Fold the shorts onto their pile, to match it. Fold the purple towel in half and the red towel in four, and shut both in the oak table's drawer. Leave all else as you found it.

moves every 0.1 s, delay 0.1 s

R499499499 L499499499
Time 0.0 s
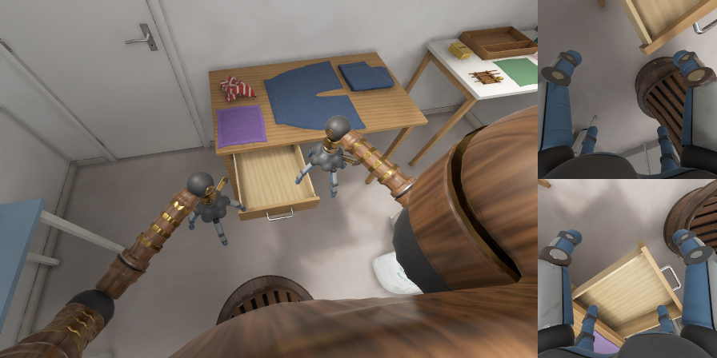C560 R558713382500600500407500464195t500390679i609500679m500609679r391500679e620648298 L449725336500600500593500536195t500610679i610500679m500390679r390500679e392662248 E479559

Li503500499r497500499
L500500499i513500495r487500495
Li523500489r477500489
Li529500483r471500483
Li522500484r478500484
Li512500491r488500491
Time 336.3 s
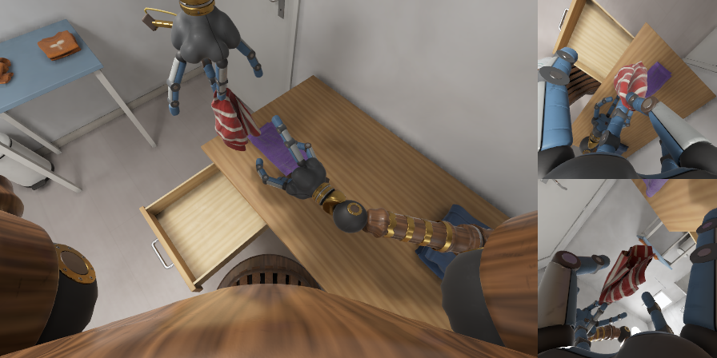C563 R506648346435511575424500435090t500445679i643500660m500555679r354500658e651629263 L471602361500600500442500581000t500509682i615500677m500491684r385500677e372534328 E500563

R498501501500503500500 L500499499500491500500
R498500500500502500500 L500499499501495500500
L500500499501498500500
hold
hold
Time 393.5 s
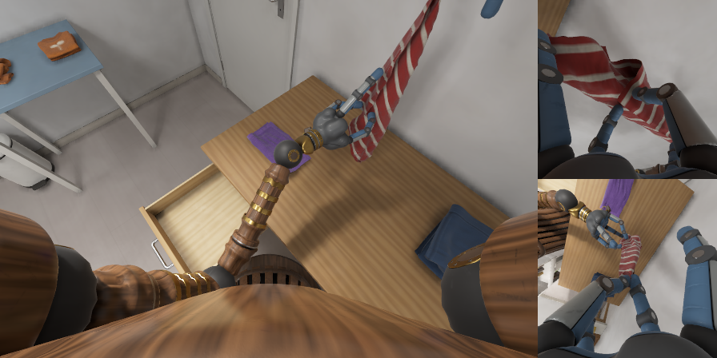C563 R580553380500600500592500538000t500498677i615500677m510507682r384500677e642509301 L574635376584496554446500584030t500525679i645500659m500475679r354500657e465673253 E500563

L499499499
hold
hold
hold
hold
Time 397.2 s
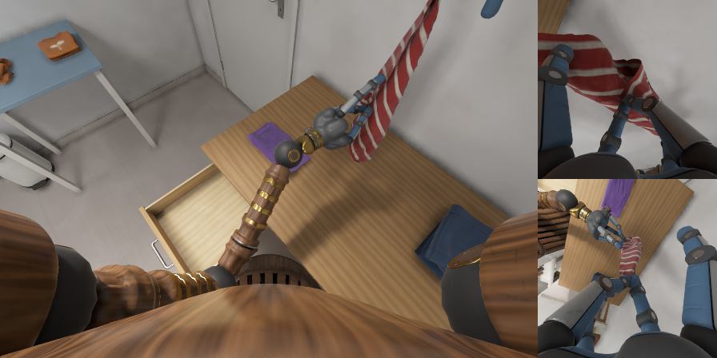C563 R580553380500600500592500538000t500498677i615500677m510507682r384500677e642510301 L574635376584496554446500584000t500505679i620500675m497493683r381500675e465673253 E500563

hold
hold
hold
hold
hold
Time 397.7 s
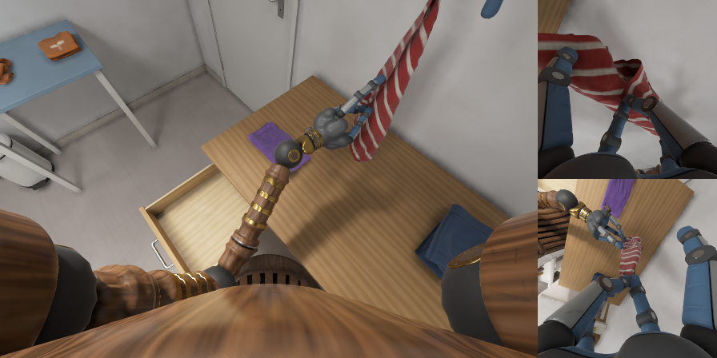C563 R580553380500600500592500538000t500498677i615500677m510507682r384500677e642510301 L574635376584496554446500584000t500505679i616500677m497493683r384500677e465673253 E500563

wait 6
L496498497
L493497494500499500500
L490497491
L488496489499498501500
L485497488
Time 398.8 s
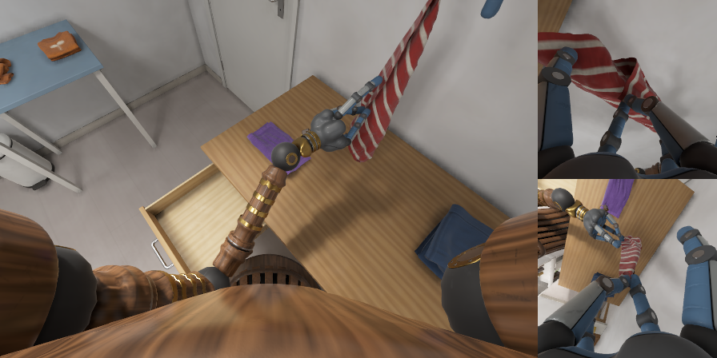C563 R580553380500600499592500538000t500498677i615500677m510507682r384500677e642510301 L571635373584497555445500584000t500505679i616500677m497493683r384500677e461674252 E500563

L484496487500498501500
L483495487500498501500
L484495487499498500500
L485496487499498500500
L487496488
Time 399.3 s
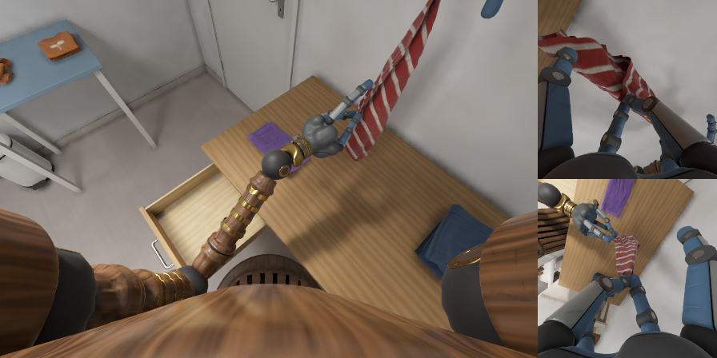C563 R581553380500600499592500538000t500498677i615500677m510507682r384500677e642510301 L563633367581499558442501581000t500505679i616500677m497493683r384500677e445675253 E500563

L490497491500499500500
L492498494
L496498496500499500500
L498499498
hold
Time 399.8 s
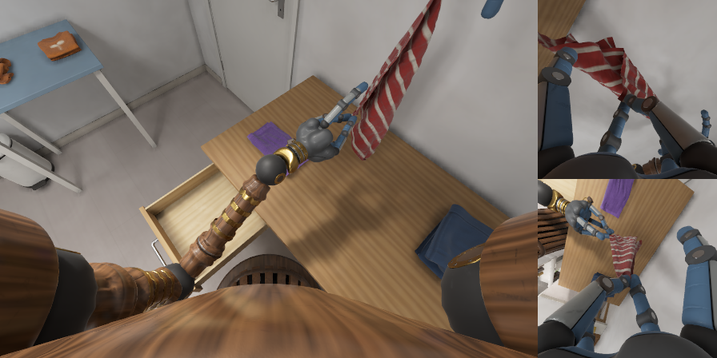C563 R581553380500600499592500538000t500498677i615500677m510507682r384500677e642510301 L559632364580500560440501580000t500505679i616500677m497493683r384500677e436675255 E500563

hold
hold
hold
hold
hold
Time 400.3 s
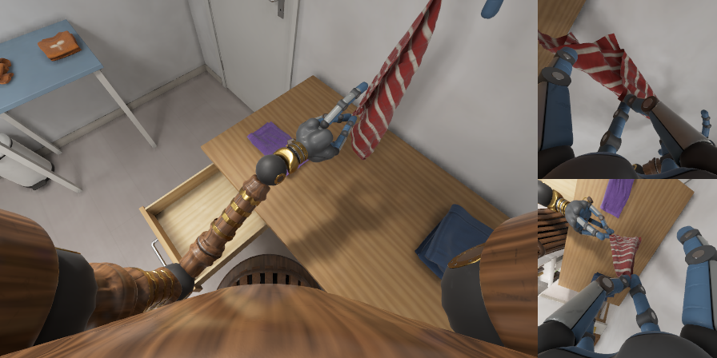C563 R581553380500600500592500538000t500498677i615500677m510507682r384500677e642510301 L559632364580500560440501580000t500505679i616500677m497493683r384500677e435675255 E500563

hold
hold
hold
hold
hold
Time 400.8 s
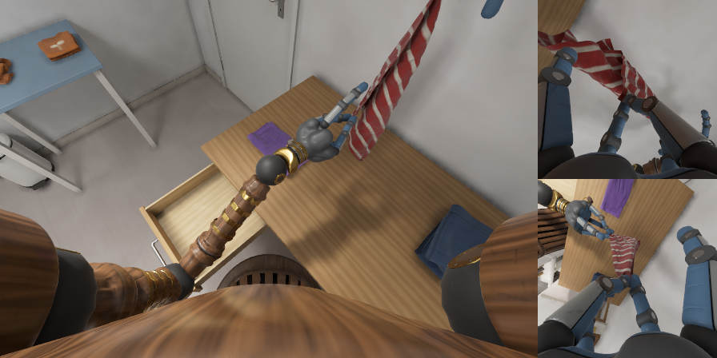C563 R581553380500600500592500538000t500498677i615500677m510507682r384500677e642510301 L559632364580500560440501580000t500505679i616500677m497493683r384500677e435675255 E500563

hold
hold
hold
hold
hold
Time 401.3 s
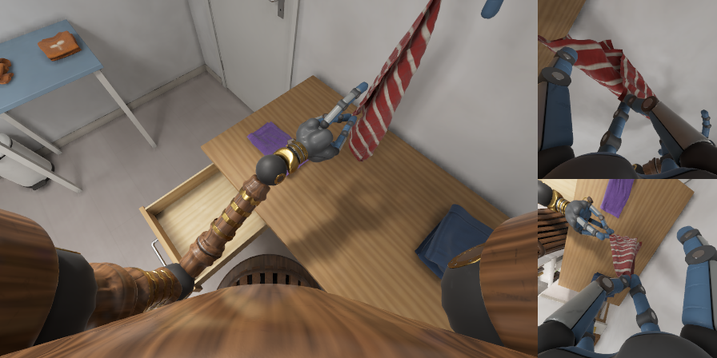C563 R581553380500600500592500538000t500498677i615500677m510507682r384500677e642510301 L559632364580500560440501580000t500505679i616500677m497493683r384500677e435675255 E500563

hold
hold
hold
hold
hold
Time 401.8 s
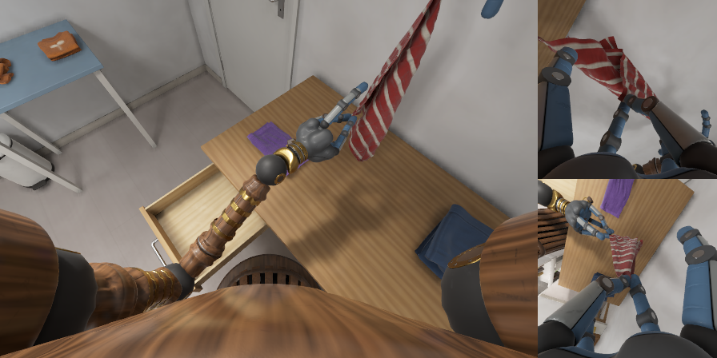C563 R581553380500600500592500538000t500498677i615500677m510507682r384500677e642510301 L559632364580500560440501580000t500505679i616500677m497493683r384500677e435675255 E500563

hold
hold
hold
hold
hold
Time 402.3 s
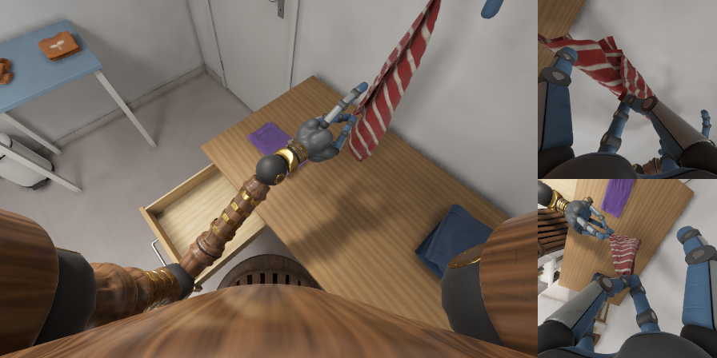C563 R581553380500600500592500538000t500498677i615500677m510507682r384500677e642510301 L559632364580500560440501580000t500505679i616500677m497493683r384500677e435675255 E500563

hold
hold
hold
hold
hold
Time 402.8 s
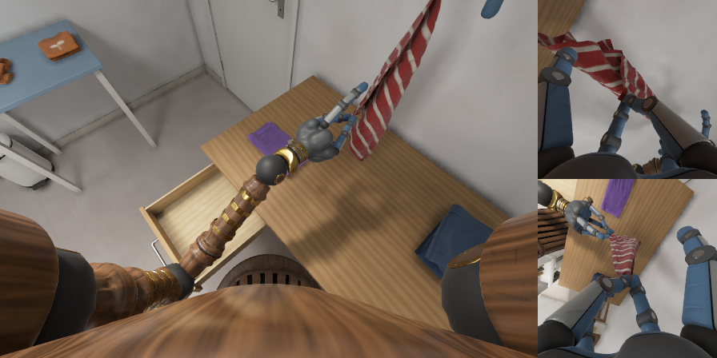C563 R581553380500600500592500538000t500498677i615500677m510507682r384500677e642510301 L559632364580500560440501580000t500505679i616500677m497493683r384500677e435675255 E500563

hold
hold
hold
hold
hold
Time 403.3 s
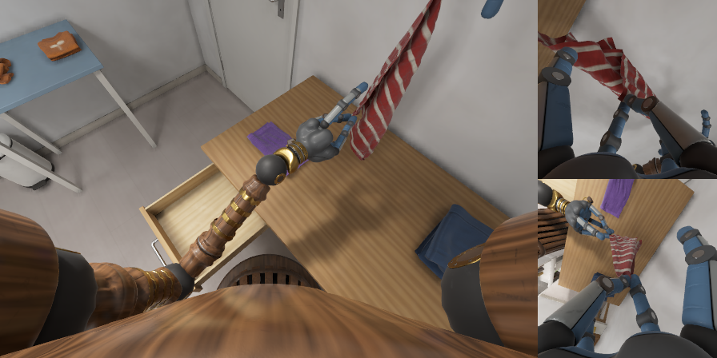C563 R581553380500600500592500538000t500498677i615500677m510507682r384500677e642510301 L559632364580500560440501580000t500505679i616500677m497493683r384500677e435675255 E500563

hold
hold
hold
hold
hold
